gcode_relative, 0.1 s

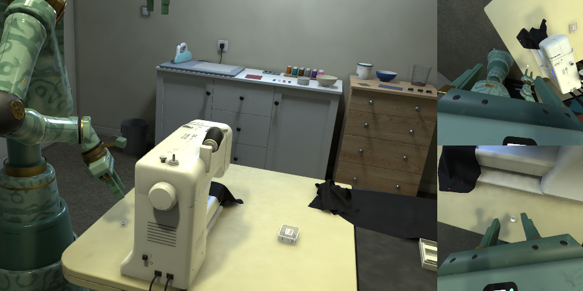R 213 -310 113, 47 -17 -86, -33 -95 1, 45. L 404 -79 606, 0 0 -100, 0 -100 0, 110. Camera -127 -1390 679, 49 80 -34, 87 -49 8

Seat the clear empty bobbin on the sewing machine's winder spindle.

T1 G91 G1 X-0.3 Y-0.9 Z-8.0
